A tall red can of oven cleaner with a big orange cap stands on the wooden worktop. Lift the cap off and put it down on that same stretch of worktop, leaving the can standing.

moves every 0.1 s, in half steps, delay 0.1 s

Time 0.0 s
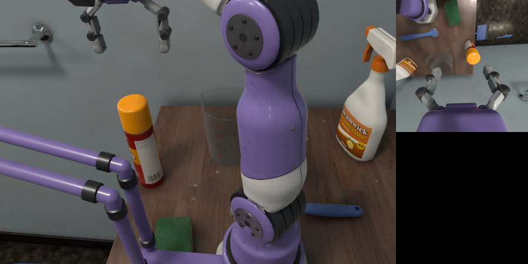C542 R473557358500600500401500511082

hold
R492514509
R483534522
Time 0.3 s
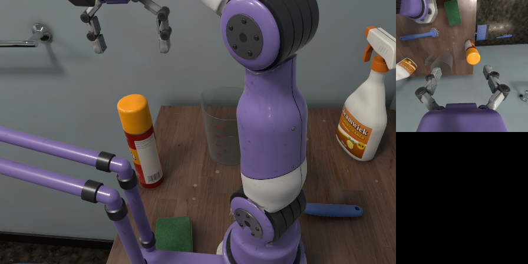C542 R473557358500600500401500511082

R476556535
R468574544
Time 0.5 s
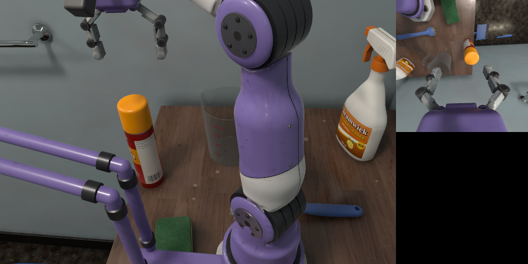C542 R471562361500600500401500511082

R469580542
R476578535
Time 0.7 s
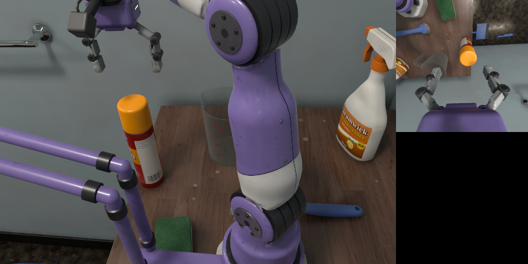C542 R467571366500600499401500511082

R483564522
R490542513
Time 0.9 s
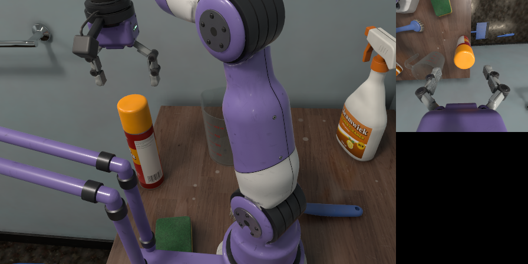C542 R465579369500600499401500511082

R495522504
R499508502
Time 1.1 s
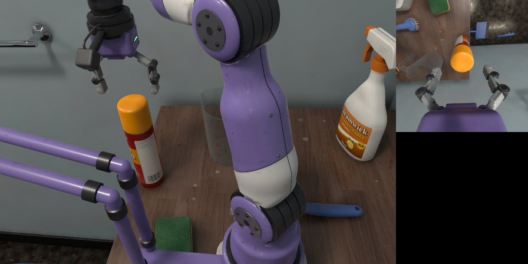C542 R464583370500600500401500511082

hold
hold
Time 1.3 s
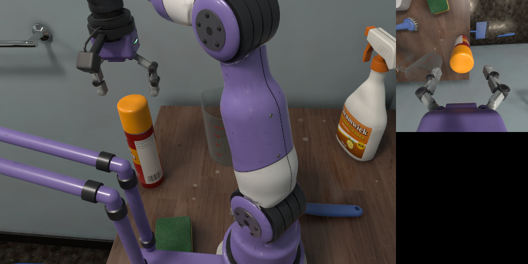C542 R464583370500600500401500511082

hold
R500518500
R500538500
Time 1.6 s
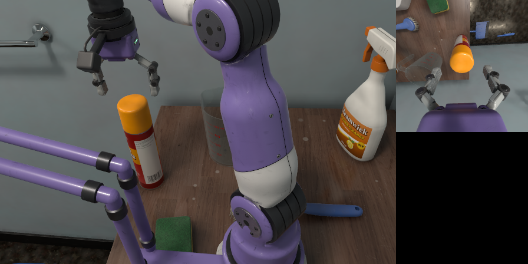C542 R464583371500600500401500511082

R500550500
R500554500
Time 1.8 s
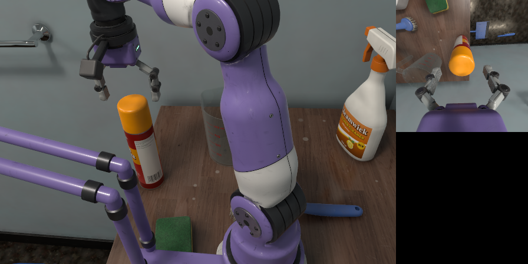C542 R464588371500600500401500511082

R501546498
R503532499
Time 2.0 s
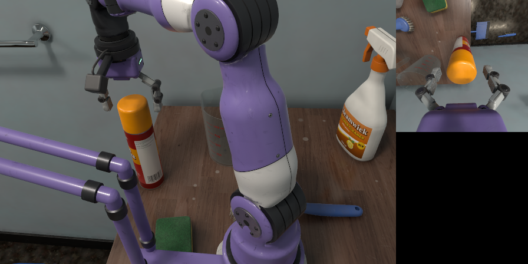C542 R464594371500600500401500511082

R502516501
R500504500
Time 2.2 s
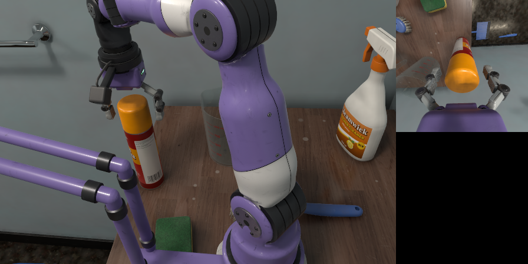C542 R464598370500600500401500511082

hold
R500500500500500500471
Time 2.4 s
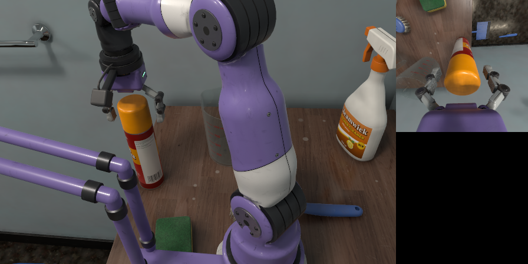C542 R464598370500600500401500511082

R500500500
hold
hold
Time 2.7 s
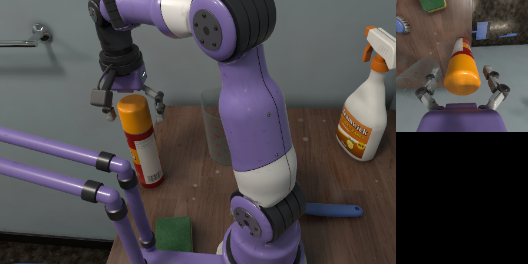C542 R464598370500600500401500511082

hold
hold
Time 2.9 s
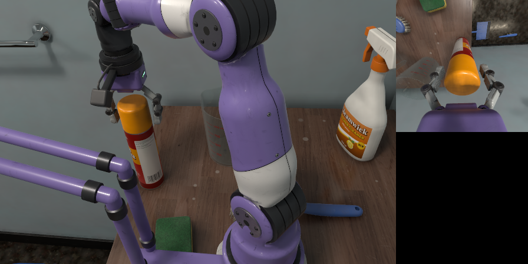C542 R464598370500600500401500511063

hold
R500508500
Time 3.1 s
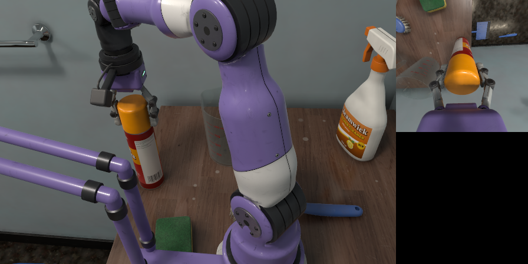C542 R464598370500600500401500511056

R500514500
R500518500
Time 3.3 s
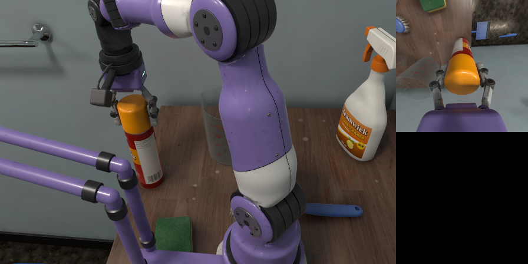C542 R464598370500600500401500511056

R500516500500500500490
R500496500
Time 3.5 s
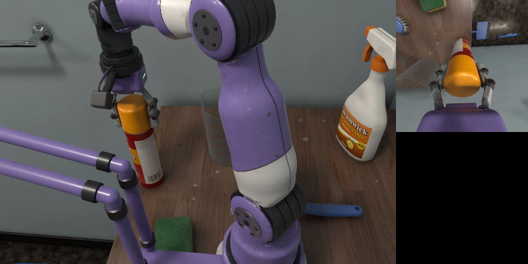C542 R464599370500600500401500511056

R500476500
R500474500
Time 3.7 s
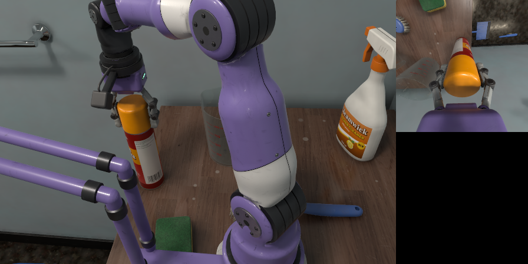C542 R464599370500600500401500511056

hold
hold
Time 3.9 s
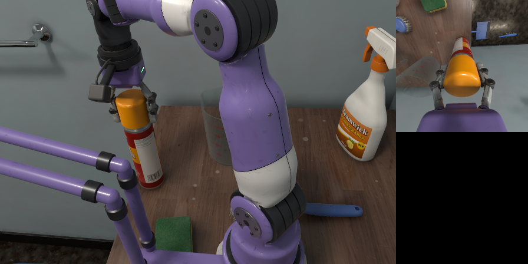C542 R464596370500600500401500511055

hold
hold
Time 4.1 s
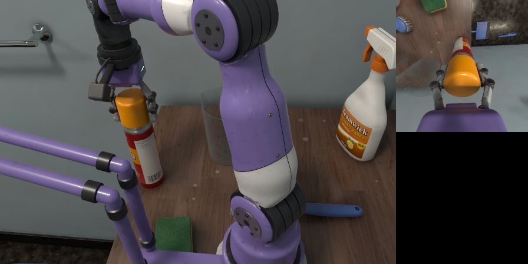C542 R464595370500600500401500511055

hold
hold
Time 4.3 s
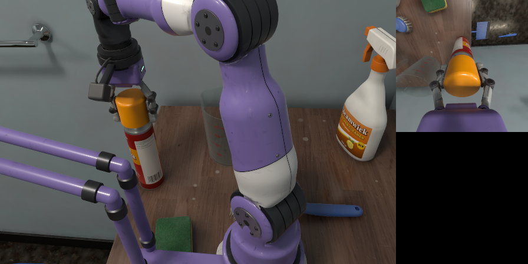C542 R464595370500600500401500511055

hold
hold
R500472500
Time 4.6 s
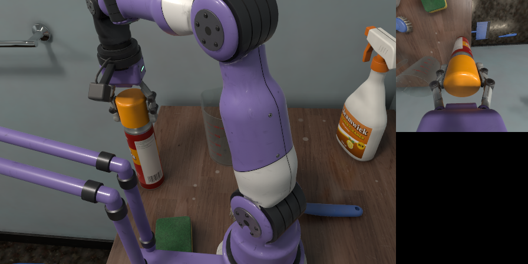C542 R464596370500600500401500511055

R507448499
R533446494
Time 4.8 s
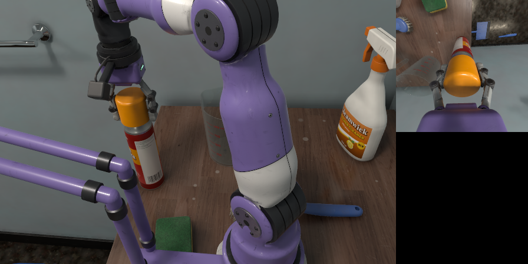C542 R464593370500600500401500511056

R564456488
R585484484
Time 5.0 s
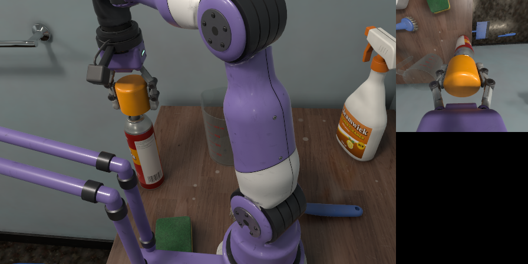C542 R468587370499600500401499511056

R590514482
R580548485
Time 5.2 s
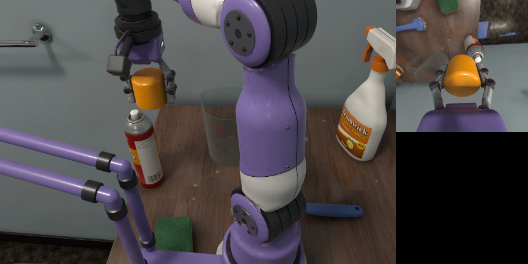C542 R477585368499600500401499511056

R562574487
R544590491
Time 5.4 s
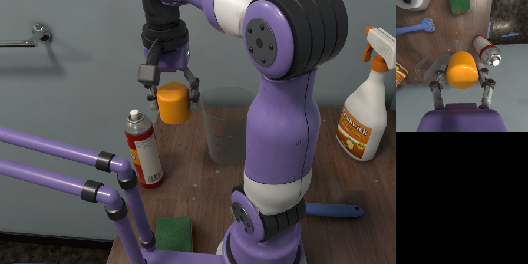C542 R486589366499600500401499511056

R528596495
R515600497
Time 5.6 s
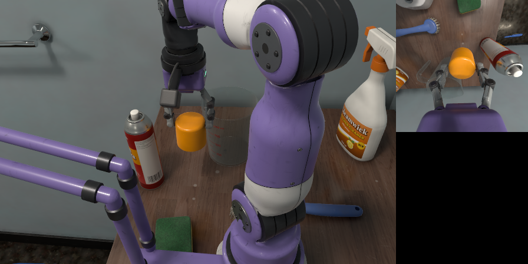C542 R491599365499600500401499511056

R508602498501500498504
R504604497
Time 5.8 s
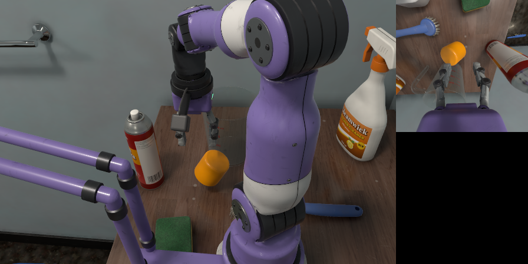C542 R492610365500600500401500511046

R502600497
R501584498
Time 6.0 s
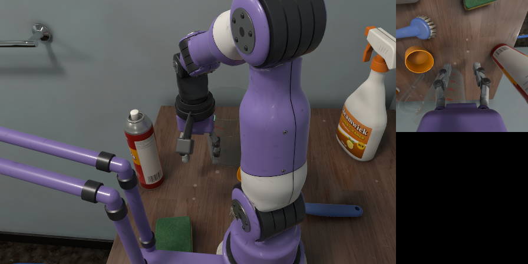C542 R493622365500600500401500511046

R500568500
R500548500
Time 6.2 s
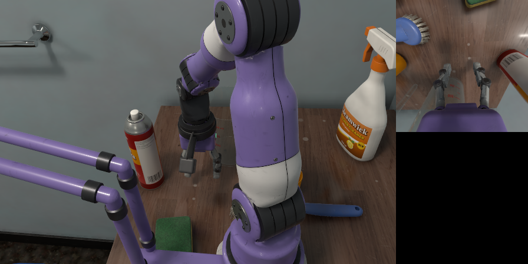C542 R493632365500600500401501511051

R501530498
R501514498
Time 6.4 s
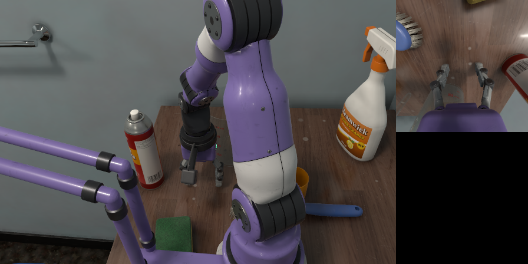C542 R493637365500600500401500512054

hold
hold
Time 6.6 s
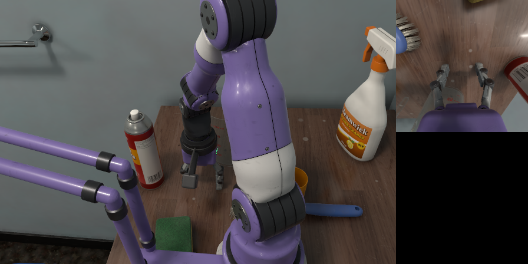C542 R493639365500600500401500512054

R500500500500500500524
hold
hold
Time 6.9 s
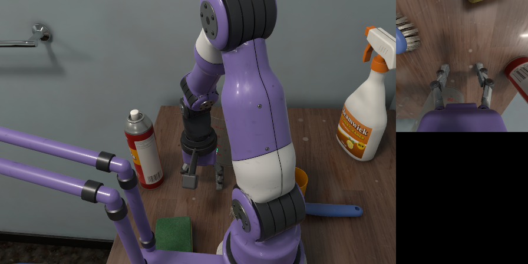C542 R493639365500600500401500511054

hold
hold
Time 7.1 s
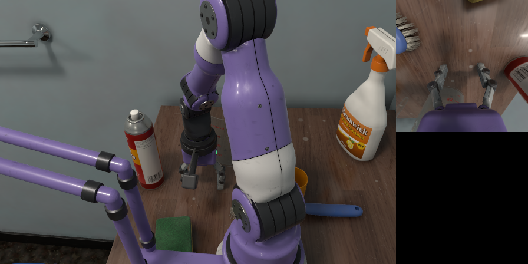C542 R493639365500600500401500511069

hold
R500496500
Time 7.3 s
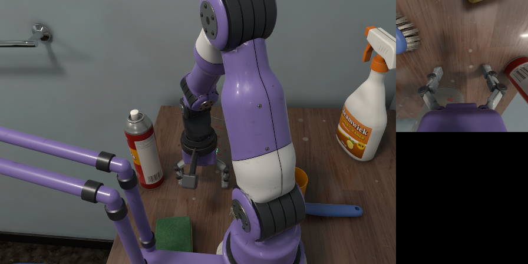C542 R493639365500600500401500511078

R500476500
R500452500
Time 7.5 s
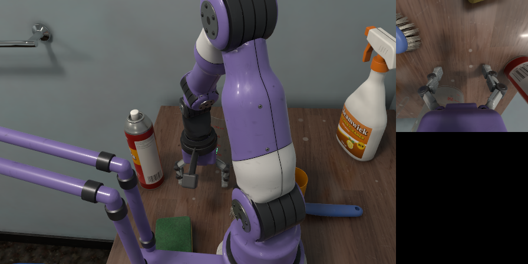C542 R493638365500600500401500511078

R499430502
R499418502
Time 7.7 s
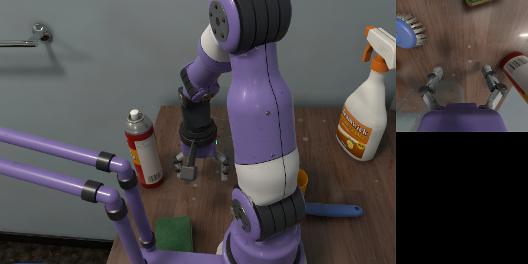C542 R493632365500600500401500511078

R500426500
R501444498
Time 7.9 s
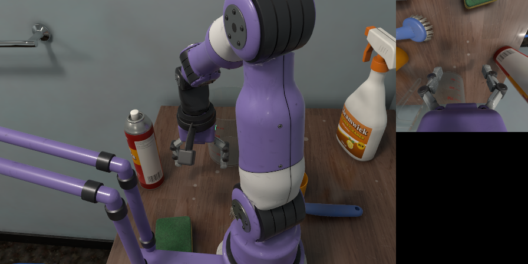C542 R493622365500600500401500511078

R500470500
hold
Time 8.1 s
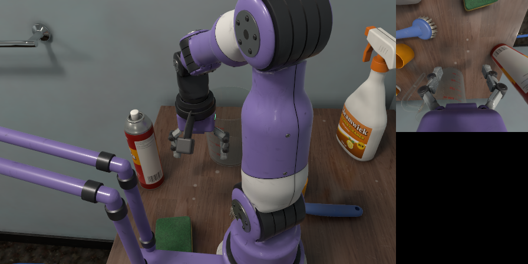C542 R493617365500600501401500511078

R500500500
hold
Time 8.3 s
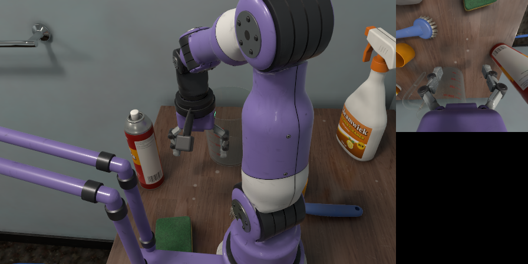C542 R493617365500600500401500511078

R504500500500500500504
R524500498
R547500494
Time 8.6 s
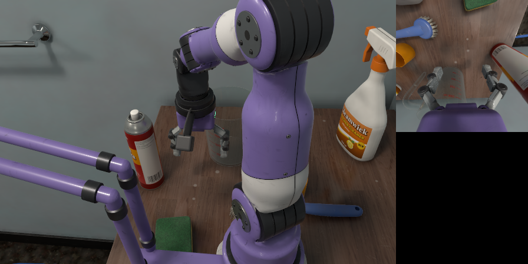C542 R493617365500600500401500511078

R569500491
R588500490500500500500
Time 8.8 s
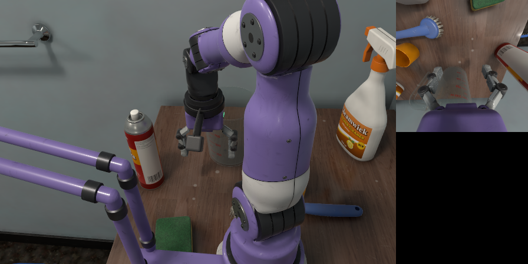C542 R498617364500600500401500511079

R595500489
R595502487
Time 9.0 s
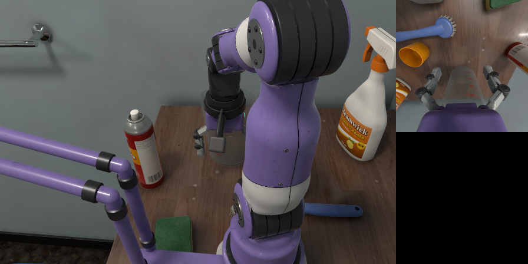C542 R508617363499600500401499511082

R595506487
R593512486
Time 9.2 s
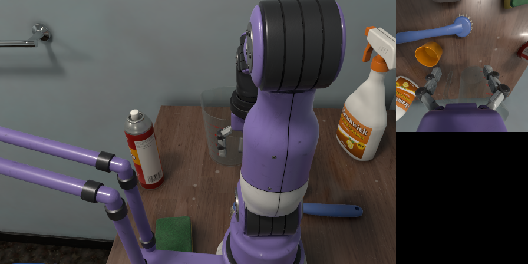C542 R518617361499600500401499511082

R580520485
R561526486
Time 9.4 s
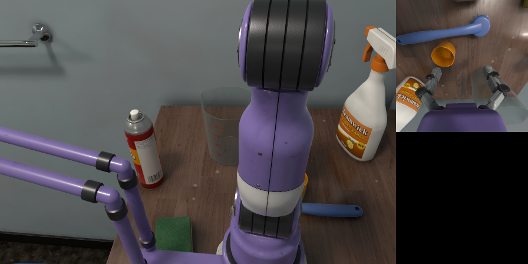C542 R529618360498600500401498511082

R540524490
R523518492
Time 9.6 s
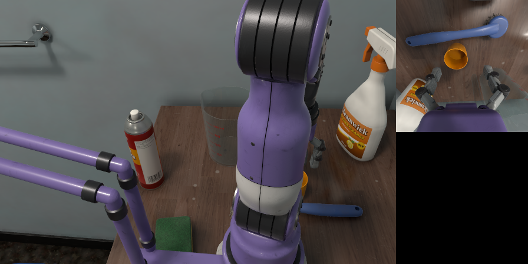C542 R536621358499600500401499511082

R509510496
hold
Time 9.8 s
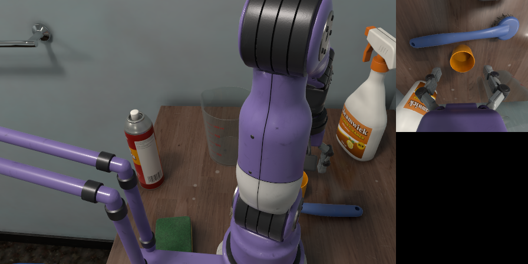C542 R538623357499600500401499511082

R502500501
hold
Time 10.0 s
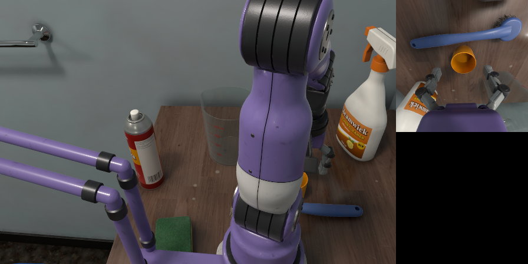C542 R538624357500600500401500511082

hold
hold
R497518501
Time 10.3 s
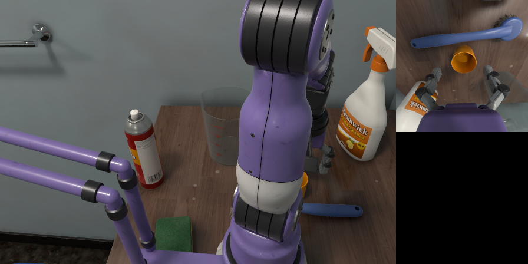C542 R539624357500600500401500511082

R496538500
R496550500
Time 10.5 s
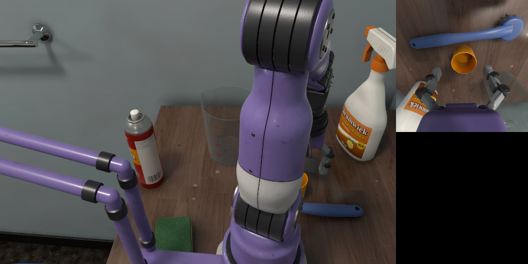C542 R538625358500600500401500511082

R498554499
R498544499
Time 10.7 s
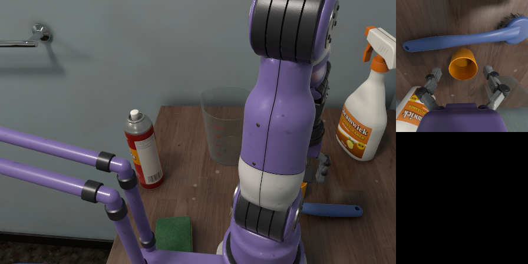C542 R538631357500600500401500512082

R498530499
R500516500
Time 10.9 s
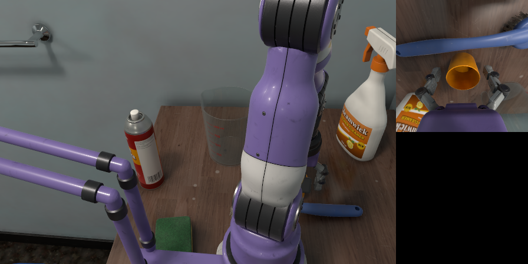C542 R538636357500600500401500512082

hold
hold
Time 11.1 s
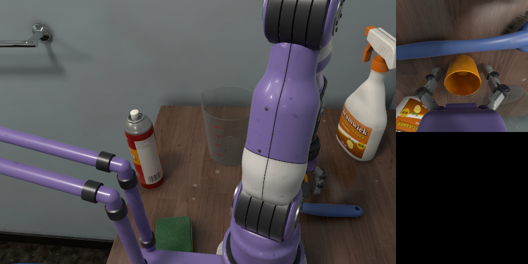C542 R538638357500600500401500511082

R500500500500500500470
R500500500
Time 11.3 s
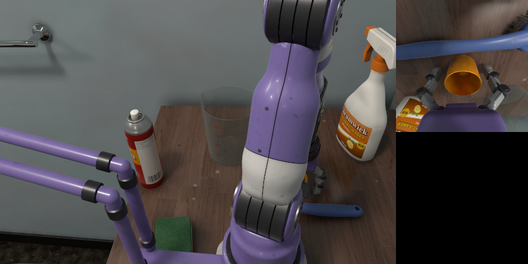C542 R538638357500600500401500511082

hold
hold
